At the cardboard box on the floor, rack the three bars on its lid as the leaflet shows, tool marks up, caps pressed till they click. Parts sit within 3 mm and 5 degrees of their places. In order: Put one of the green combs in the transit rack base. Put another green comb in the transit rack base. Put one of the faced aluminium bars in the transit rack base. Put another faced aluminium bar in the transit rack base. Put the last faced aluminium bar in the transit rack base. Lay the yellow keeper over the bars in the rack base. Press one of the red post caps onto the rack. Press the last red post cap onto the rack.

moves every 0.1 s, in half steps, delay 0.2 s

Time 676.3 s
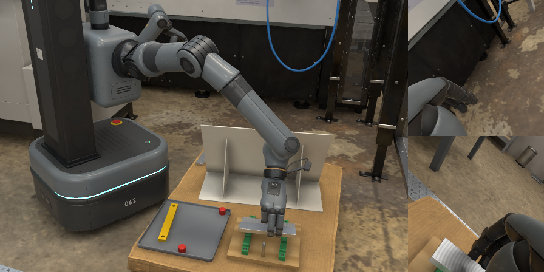C525 R549689505500600501479501402026t516526623i525568624m506568624r486542557e494578546 L469634761500600500423500436096t517513622i529394623m506393625r482393621e395653729

R502496501
hold
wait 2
R498516499497500498500
R494532499496500495500
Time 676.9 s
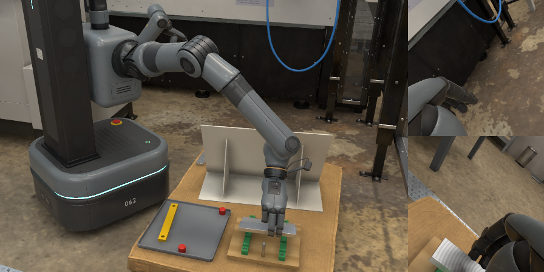C525 R549689505500600501479500402026t516526623i525568624m506568624r486542557e494578546 L469634761500600500423500436096t517513622i529394623m506393625r482393621e395653729

R494538499
R497530498
R500524500
R502518501
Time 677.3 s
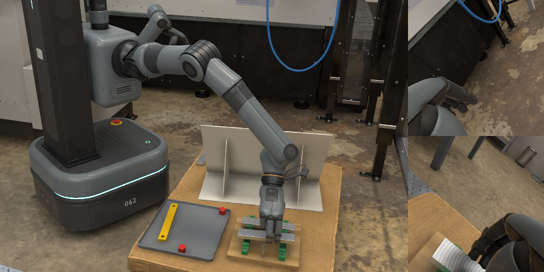C525 R548697504502600499479499402026t516526623i525568624m506568624r486542557e496582547 L469634761500600500423500436096t517513622i529394623m506393625r482393621e395653729

R500510500499500502500
R500504500500500504500
R500502500502500505500
R500502500
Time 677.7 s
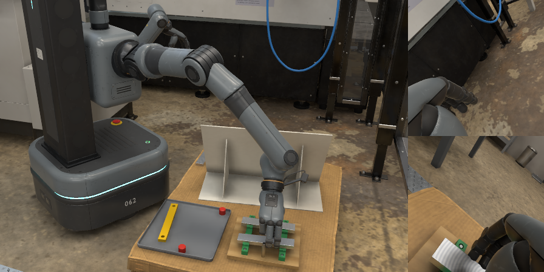C525 R548700505500600499479499402026t516526623i525568624m506568624r486542557e497585547 L469634761500600500423500436096t517513622i529394623m506393625r482393621e395653729

R500502500501500503500
R502502501502500505500
hold
hold
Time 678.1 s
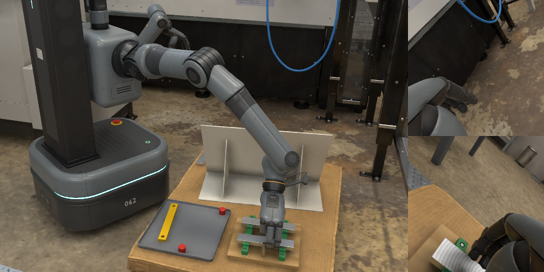C525 R548700505497600500479499402026t516526623i525568624m506568624r486542557e498586548 L469634761500600500423500436096t517513622i529394623m506393625r482393621e395653729

hold
hold
hold
R498498499
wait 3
R500500500t502518496i499491498m500492498
Rt501500500i500499500m500499500
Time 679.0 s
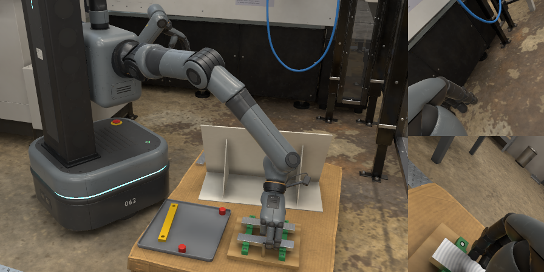C525 R548701504497600500479499402026t516526623i525568624m506568624r486542557e498586548 L469634761500600500423500436096t517513622i529394623m506393625r482393621e395653729

Rt500499500i500501500m500501500
Rt500499500i500502500m500501500
Rt500499500i500502500m500502500
Rt500498500i500503500m500503500
